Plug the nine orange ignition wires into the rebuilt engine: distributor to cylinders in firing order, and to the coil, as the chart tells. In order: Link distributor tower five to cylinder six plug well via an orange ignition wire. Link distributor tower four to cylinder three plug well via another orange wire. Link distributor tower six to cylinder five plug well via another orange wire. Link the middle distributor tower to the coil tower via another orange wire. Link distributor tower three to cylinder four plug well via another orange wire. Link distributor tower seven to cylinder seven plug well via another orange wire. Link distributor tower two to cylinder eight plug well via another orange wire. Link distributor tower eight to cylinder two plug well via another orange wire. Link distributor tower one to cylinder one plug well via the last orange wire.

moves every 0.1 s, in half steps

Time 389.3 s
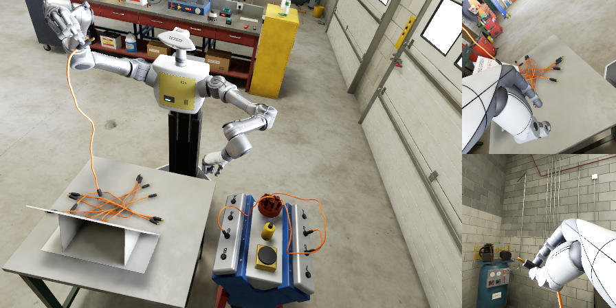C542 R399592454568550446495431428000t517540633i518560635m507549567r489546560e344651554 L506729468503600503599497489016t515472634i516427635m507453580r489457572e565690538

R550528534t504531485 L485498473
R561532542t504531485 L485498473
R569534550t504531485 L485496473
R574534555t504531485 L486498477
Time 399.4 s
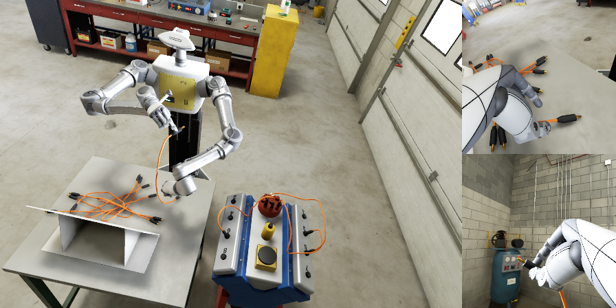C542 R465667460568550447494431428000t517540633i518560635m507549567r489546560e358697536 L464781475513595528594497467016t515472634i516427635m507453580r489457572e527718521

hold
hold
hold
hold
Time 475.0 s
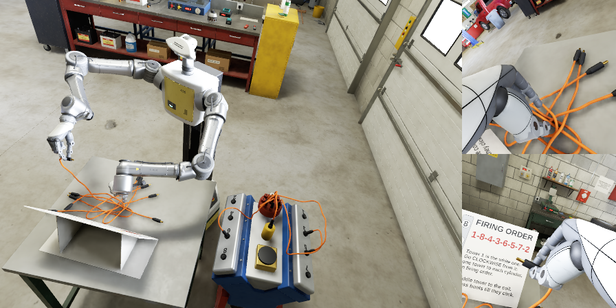C542 R348727467519589459463468413000t517541633i518561635m507549568r489547560e318681594 L402782462500600500564500423016t515472634i516427635m507453580r489456572e495726475

Rt504531485
Rt504531485
Rt504531485
Rt504531485
Rt504531485
Rt504531485
Rt504531485
Rt504531485
Rt504531485
Rt504531485
Rt504531485
Rt504531485
Rt505531485
Rt505531485
Rt505531485i506469483
Rt505531485
Rt505531485i506469483
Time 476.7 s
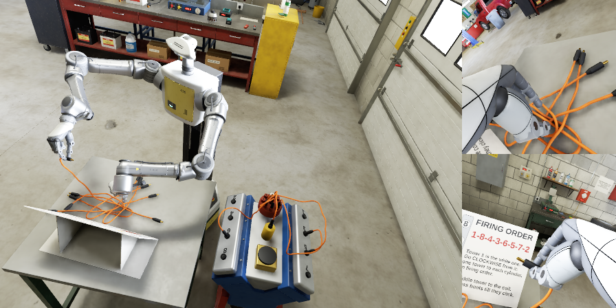C542 R348727467519589459463468413000t517541633i517561634m507549568r489547560e318681594 L402782462500600500564500423016t515472634i516427635m507453580r489456572e495726475

Rt505531485
Rt505531485
Rt505531485
Rt505531485
Rt505531485
Rt505531485
Rt505531485
Rt505531485
Rt505531485
Rt504531485
Rt504531485
Rt504531485
Rt504531485
Rt504531485
Rt504531485
Rt504531485
Rt504531485
Rt504531485
Rt504531485
Rt504531485
Rt504531485
Rt504531485
Rt504531485
Rt504531485
Rt504531485
Rt504531485
Rt504531485
Rt504531485
Rt504531485
Rt504531485
Rt504531485
Rt504531485
Rt504531485
Rt504531485
Rt504531485
Rt504531485
Rt504531485
Rt504531485
Rt504531485
Rt504531485
Rt504531485
Rt504531485
Rt504531485
Rt504531485
Rt504531485
Rt504531485
Rt504531485
Rt504531485
Rt504531485
Rt504531485
Rt504531485
Rt504531485
Rt504531485
Rt504531485
Rt504531485
Rt504531485
Rt504531485
Rt504531485 L503500503
Rt504531485 L506506507
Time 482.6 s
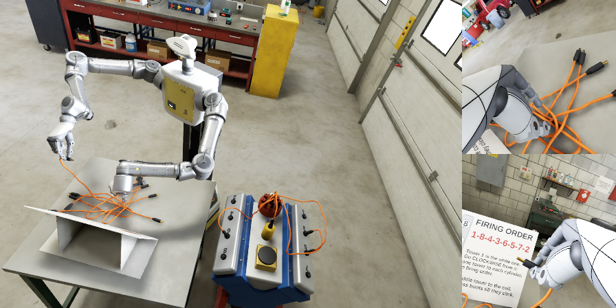C542 R348727467519589459463468413000t517541633i517561634m507549568r489547560e318681594 L402782462500600500564500423016t515472634i516427635m507453580r489456572e495726475

Rt504531485 L510516514
Rt504531485 L516528521
Rt504531485 L519538526e516518504
Rt504531485 L519542526
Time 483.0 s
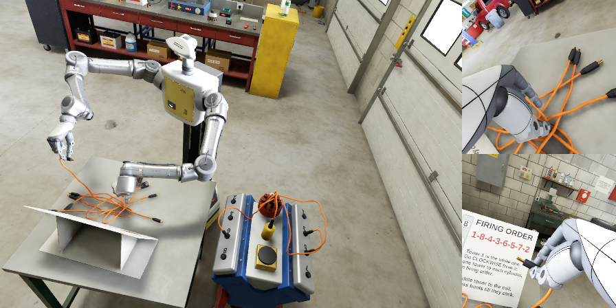C542 R348727467519589459463468413000t517541633i517561634m507549568r489547560e318681594 L405788466500600500564500423016t515472634i516427635m507453580r489456572e499729476

Rt504531485 L514542523
Rt504531485 L511538518
Rt504531485 L507534511
Rt504531485 L503530505
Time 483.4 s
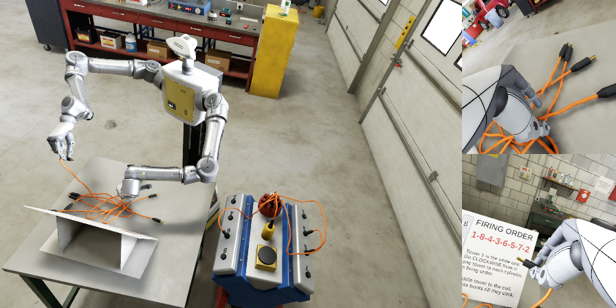C542 R348727467519589459463468413000t517541633i517561634m507549568r489547560e318681594 L407796469500600500564500423016t515472634i516427635m507453580r489456572e501734477

Rt504531485 L501526504
Rt504531485 L501518502
Rt504531485 L502510501
Rt504531485
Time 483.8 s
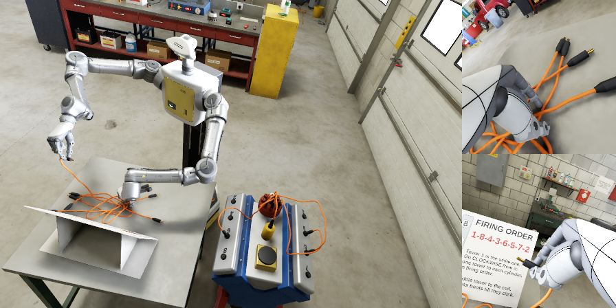C542 R348727467519589459463468413000t517541633i517561634m507549568r489547560e318681594 L407800469500600500564500423016t515472634i516427635m507453580r489456572e501736478

Rt504531485
Rt504531485
Rt504531485
Rt504531485
Rt504531485 Lt500497500i500503500
Rt504531485 Lt500496500i500504500
Rt504531485 Lt500496500
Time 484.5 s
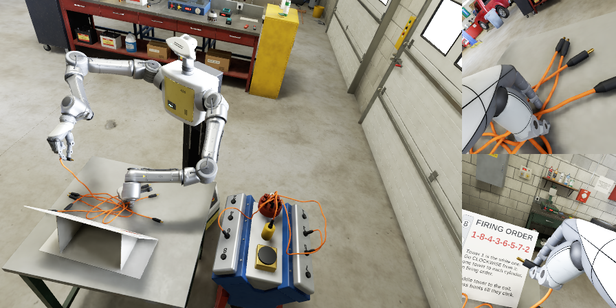C542 R348727467519589459463468413000t517541633i517561634m507549568r489547560e318681594 L407801469500600500564500423012t515469634i516429635m507453580r489456572e501736478

Rt504531485 Lt501496500i501505500
Rt504531485 Li501505500
Rt504531485 Lt501497500
Rt504531485 Lt500497500i500505500
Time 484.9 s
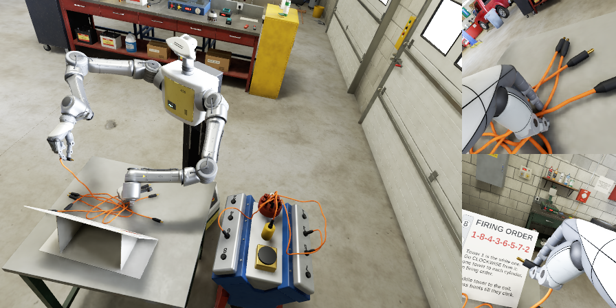C542 R348727467519589459463468413000t517541633i517561634m507549568r489547560e318681594 L407801469500600500564500423006t516465634i517433636m507453580r489456572e501736478

Rt504531485 Lt500497500i500505500
Rt504531485 Lt500497500i500506500
Rt504531485 Lt501496500i501507499
Rt504531485 Lt501495500i501508499
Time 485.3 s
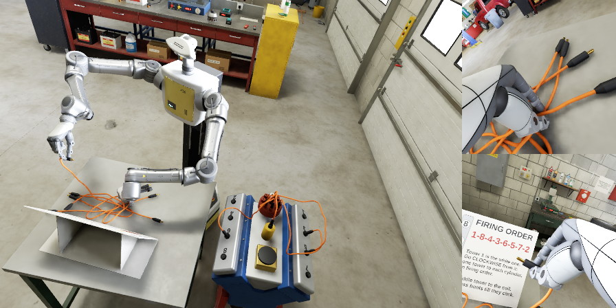C542 R348727467519589459463468413000t517541633i517561634m507549568r489547560e318681594 L407800469500600500564500423003t516464635i517437636m507453580r489456572e501736478

Rt504531485 Li501508499
Rt504531485 Lt501494500i501508499
Rt504531485 Lt501493499i501509498
Rt504531485 Li501505499
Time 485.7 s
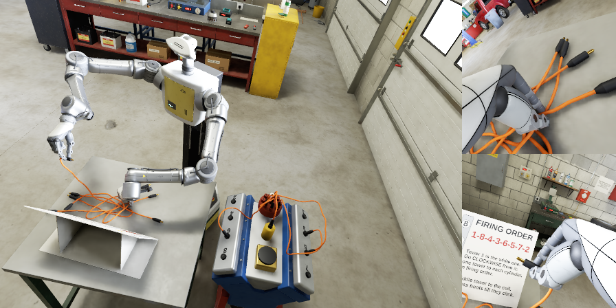C542 R348727467519589459463468413000t517541633i517561634m507549568r489547560e318681594 L407800469500600500564500423000t516463636i517440637m507453580r489456572e501736478

Rt504531485 Lt502482494i503519493m500500499r500500498
Rt504531485 Lt504469487i506532486m500500496r500500497
Rt504531485 L501500502t505461480i508540478r500500497
Rt504531485 Lt505462481m500500497r500500497
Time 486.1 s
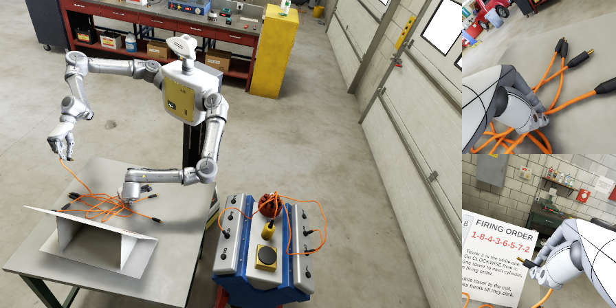C542 R348727467519589459463468413000t517541633i517561634m507549568r489547560e318681594 L407800469500600500564500423000t517461635i518443636m507453576r489456569e501736478

Rt504531485 Lt505461481m500500497r500500497
Rt504531485 Lt505461481m500500497r500500497
Rt504531485 Lt505461480i508538478m500500497r500500497
Rt504531485 Lt505461480m500500497r500499497
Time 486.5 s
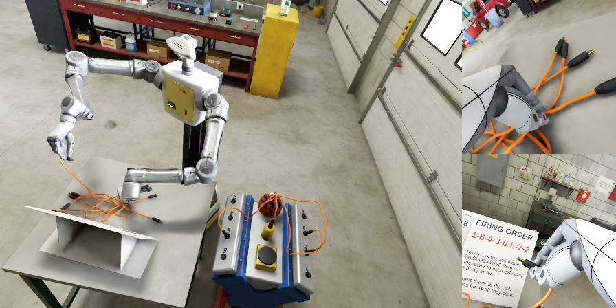C542 R348727467519589459463468413000t517541633i517561634m507549568r489547560e318681594 L407800469500600500564500423000t517461635i518443636m507453573r489456565e501736478

Rt504531485 Lt505461480m500500497r500499497
Rt504531485 Lt505461480m500500497r500499497
Rt504531485 Lt505461480m500500497r500499497
Rt504531485 Lt505461480m500499498
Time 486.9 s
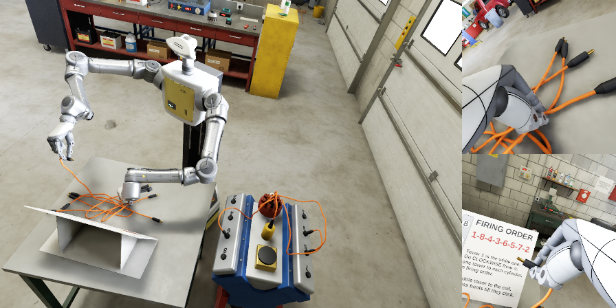C542 R348727467519589459463468413000t517541633i517561634m507549568r489547560e318681594 L407800469500600500564500423000t517461635i518443636m507453570r489455562e501736478

Rt504531485 Lt505461480m500499498r500499499
Rt503531485 Lt505461480m500499499
Rt503531485 Lt505461480
Rt503531485 Lt505461480
Rt503531485 Lt505461480
Rt503531485 Lt505461480
Rt503531485 Lt505461480
Rt503531485 Lt505461480
Rt503531485 Lt505461480
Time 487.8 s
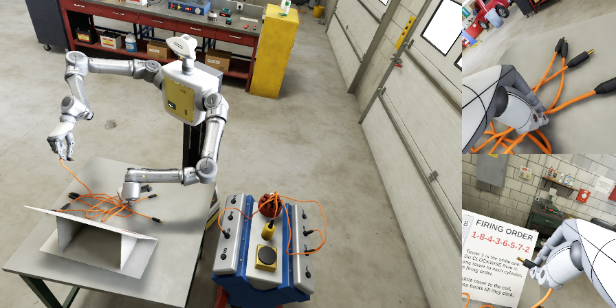C542 R348727467519589459463468413000t517541633i517561634m507549568r489547560e318681594 L407800469500600500564500423000t517461635i518443636m507452568r489454561e501736478

Rt503531485 Lt505461480
Rt503531485 Lt505461480
Rt503531485 Lt505461480
Rt503531485 Lt505461480
Rt503531485 Lt505461480
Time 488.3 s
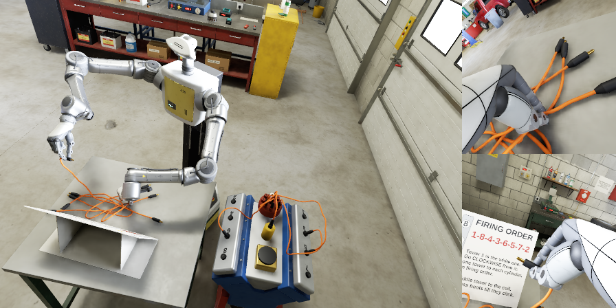C542 R348727467519589459463468413000t517541633i517561634m507549568r489547560e318681594 L407800469500600500564500423000t517461635i518443636m507452568r489454561e501736478

Rt503531485 Lt505461480
Rt503531485 Lt505461480
Rt503531485 Lt505461480
Rt503531485 Lt505461480
Rt503531485 Lt505461480
Rt503531485 Lt505461480
Rt503531485 Lt505461480
Rt503531485 Lt505461480
Rt503531485 Lt505461480
Rt503531485 Lt505461480
Rt503531485 Lt505461480
R497494505498498501500t503531485 Lt505461480
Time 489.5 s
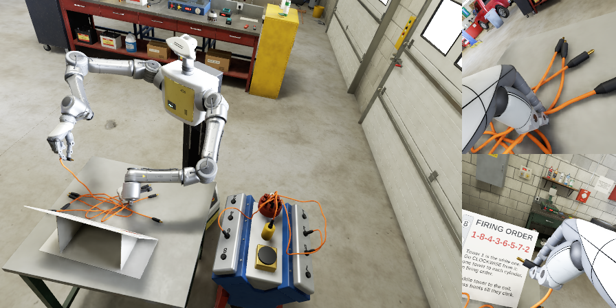C542 R348727467519589459463468413000t517541633i517561634m507549568r489547560e318681594 L407800469500600500564500423000t517460635i518443636m507452568r489454561e501736478

R491492506t503531485 Lt505461480
R480488509496500499500t503531485 Lt505461480
R470482512493500498500t503531485 Lt505461480
R459478517491498498500t503531485 Lt505461480
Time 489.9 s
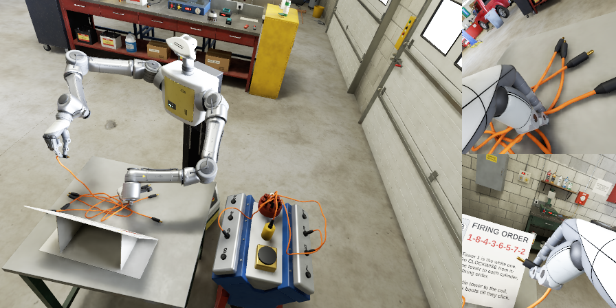C542 R343724469521588456464465413000t517541633i517561634m507549568r489547560e317682598 L407800469500600500564500423000t517460635i518443636m507452568r489454561e501736478

R452472521491498498500t503531485 Lt505461480
R444468525489498499500t503531485 Lt505461480
R439466526489498497500t503531485 Lt505461480
R436466525487496497500t503531485e493490537 Lt505461480
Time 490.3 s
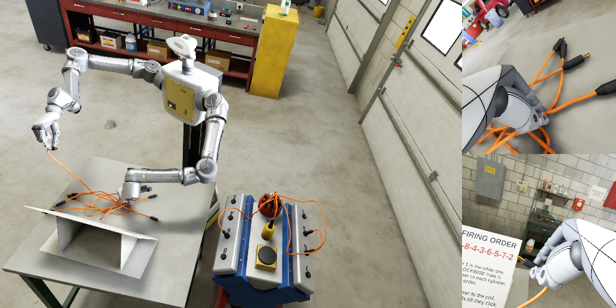C542 R331718473523584450464460416000t517541633i517561634m507549568r489547560e314682606 L407800469500600500564500423000t517460635i518443636m507452568r489454561e501736478

R436464525487496497500t503531485 Lt505461480
R436464525489498497500t503531485 Lt505461480
R438466524489498497500t503531485 Lt505461480
R438466524487498497500t503531485 Lt505461480
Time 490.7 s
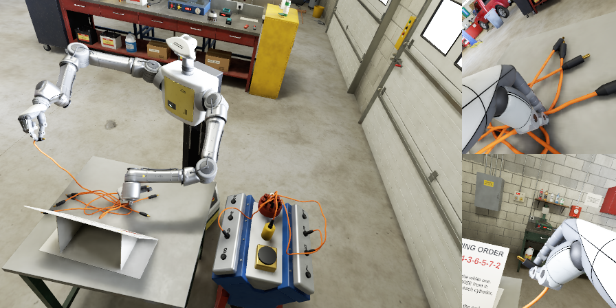C542 R317711477526578444465453419000t517541633i517561634m507549568r489547560e313679614 L407800469500600500564500423000t517460635i518443636m507452568r489454561e501736478

R438466524487498497500t503531485 Lt505461480
R439466526489498497500t503531485 Lt505461480
R440464524489498497500t503531485 Lt505461480
R444462523489498499500t503531485 Lt505461480
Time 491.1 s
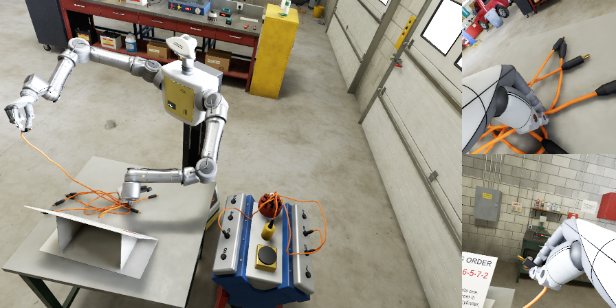C542 R304704481530572438465447422000t517541633i517561634m507549568r489547560e313674619 L407800469500600500564500423000t517460635i518443636m507452568r489454561e501736478

R451460519487498499500t503531485 Lt505461480
R461454516487498499500t503531485 Lt505461480
R472452513489498497500t503531485 Lt505461480
R484446510489498497500t503531485 Lt505461480
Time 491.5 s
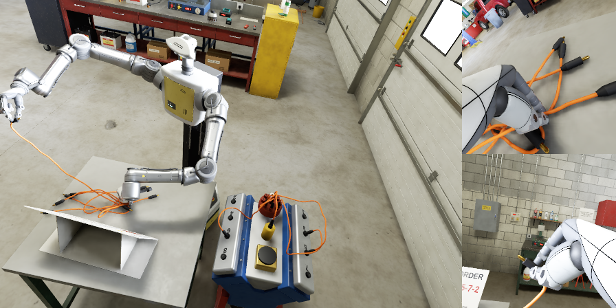C542 R296694484533566432465442426000t517541633i517561634m507549568r489547560e315669620 L407800469500600500564500423000t517461635i518443636m507452568r489454561e501736478

R493442506489498499500t503531485 Lt505461480
R497438503489498499500t503531485 Lt505461480
R501436502489498499500t503531485 Lt505461480
R503436503489498499500t503531485 Lt505461480
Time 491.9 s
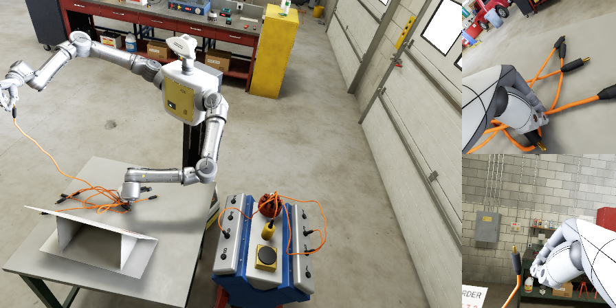C542 R294682484535560428465437431000t518545632i518555632m507549568r489547560e316666620 L407800469500600500564500423000t517461635i518443636m507452568r489454561e500736478

R505438503489498499500t503528486i505475486 Lt505461480
R504438501489498497500t503528486 Lt505461480
R504442501491498496500t499495502i499508503m499498513r500497511 Lt505461480
R506462500493498498500t500498503i499504503 Lt505461480
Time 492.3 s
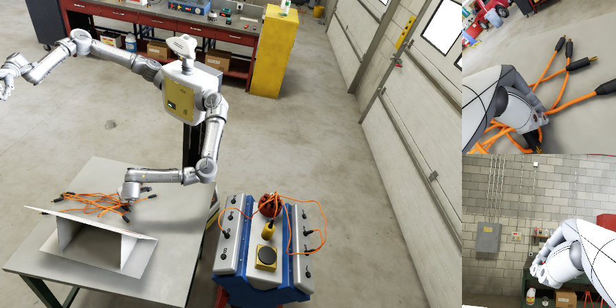C542 R295669484537554425465433434000t518544633i518558634m507547574r489544566e317663620 L407800469500600500564500423000t517461635i518443636m507452568r489454561e500736478

R506484500t500500502i499502502 Lt505461480
Ri500498501 Lt505461480
Ri500495500 Lt505461480
R504498501t501514495i502486495m500500498r500500499 L502498501t505461480
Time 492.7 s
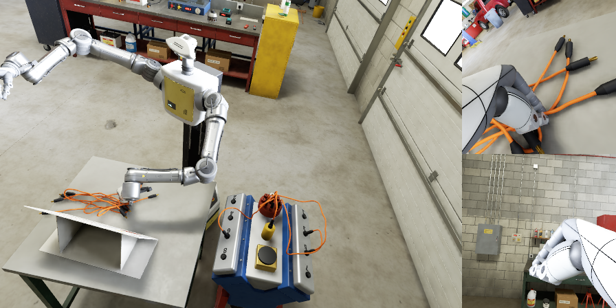C542 R295669484538554424465433435000t517544635i518558636m506547580r489544571e317662620 L407800469500600500564500423000t517461635i518443636m507452568r489454561e500736478

Rt503528488i505473487m500500496r500500497 Lt505461480
Rt504532485i506470484 Lt505461480
Rt504522490i504479490m500500497r500500497 Lt505461481i508538479
Rt502512495i502488495m500500497r500500497 Lt504470487i506528486m500500502r500500502
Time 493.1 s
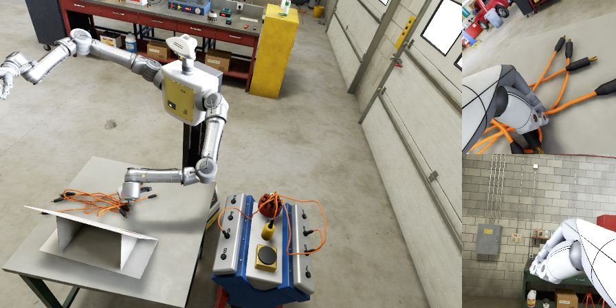C542 R295669484538554424465433435000t518547634i518557636m506547576r489544568e317662620 L407800469500600500564500423000t517461635i518443636m507452568r489454561e500736478

Rt501503498i501497499m500500497r500500497 Lt500491495i501506496m500501507r500501506
Rt500501498i500498499m500500497r500500497 Lt499508499i499487499m500500509
Ri500498499m500500497r500501497 Lt498512499i498484499r500503508
Ri500498499m500501498 Lt498514500i499483499m500499504r500501505
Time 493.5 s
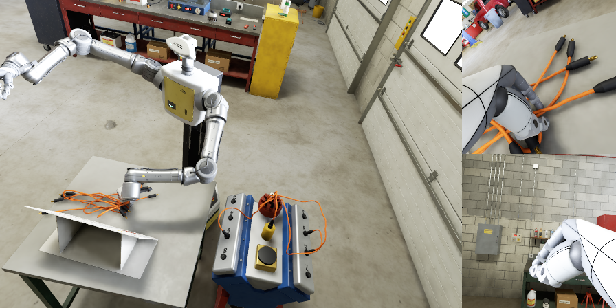C542 R295669484538554424465433435000t518545633i518558635m507547572r489545564e317662620 L407801469500600500564500423011t515468634i517431635m507452577r489456569e501736478

Rr500501500 Lt499507500i499492500m500500502r500501504
Rm500500501r500500501 Lt500501500i500499500m500500502
Lt500499501i500502501
Rr500500501 Lm500501501
Rr500500501 Lm500501501
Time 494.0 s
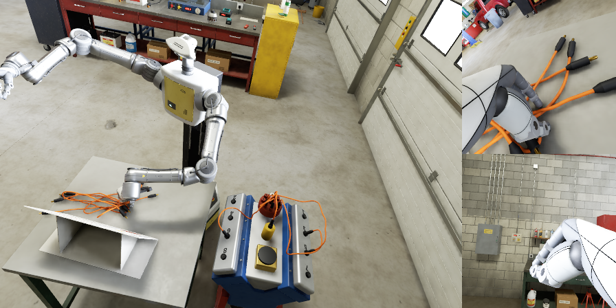C542 R295669484537554424465433435000t518545633i518558635m507547573r489545565e317662620 L407800469500600500564500423016t515472634i516427636m507452579r489457571e501736478

Rt499495501i500501501m500500508r500499507
Rt499497501i500500501
Rm500500506r500499505
Ri500498499 L502496501
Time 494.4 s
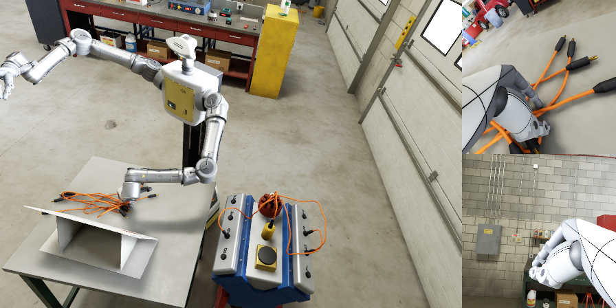C542 R295669484538554424465433435000t517542634i518558636m507547580r489544571e317662620 L407800469500600500564500423016t515472635i516427636m507453580r489457571e501736478

Rt500502500 L502488501
Ri500499499 L502480501
Rt500502500i500499500 L502466499
Rt500503500 L504454501
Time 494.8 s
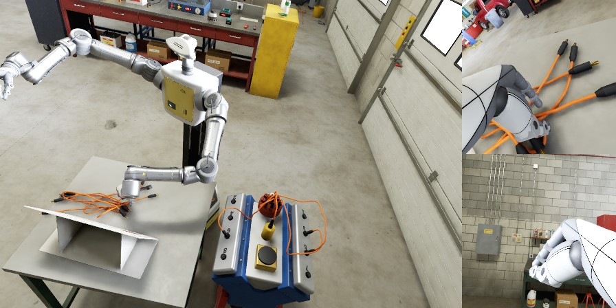C542 R295669484538554424465433435000t517543634i518557636m507547580r489544571e317662620 L407795469500600500564500423016t515472635i516427636m507453580r489457571e501734477

Rt501503499i501496499 L509446502
Rt502518493i504481492m500500497r500500498 L514444505
Rt503524490i505474488r500500497 L523438509
Rt503514495i503485494m500500496r500500497 L534432512
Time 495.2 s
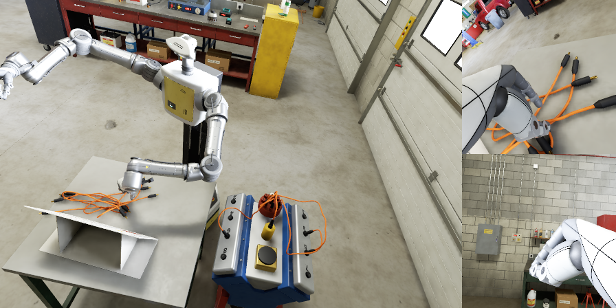C542 R295669484538554424465433435000t518545634i518555635m507547578r489544569e317662620 L410783470500600500564500423016t515472635i516427636m507453580r489457571e505729475

Rt501504498i501495498m500500497r500500497 L545430513
Rt500501499i500498499m500500497r500500497 L547428515e543460491
Rt500501499i500498499m500500497r500500497 L545432515
Rt500501499m500500497r500501497 L543436514
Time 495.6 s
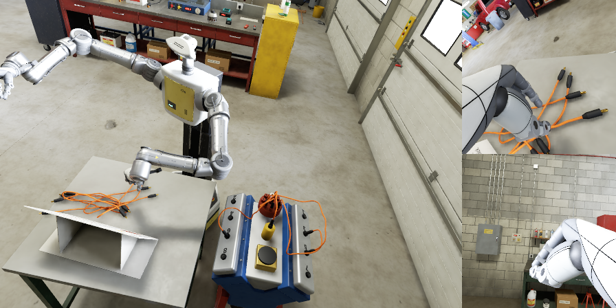C542 R295669484538554424465433435000t517543634i518556635m507547574r489544565e317662620 L419769473500600499564500423016t515472635i516427636m507453580r489457571e515721474

L534450510
Rr500501500 L524466506
Rm500500501 L511482503
L505494503
